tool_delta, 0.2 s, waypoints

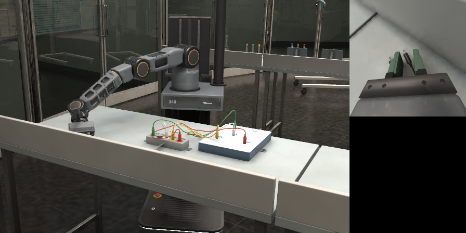R -340 568 1473, 27 50 -82, -95 0 -32, 26. Base. Camera 598, 0 29 96, 100 -1 0

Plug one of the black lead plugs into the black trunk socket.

R493500504 B500500500
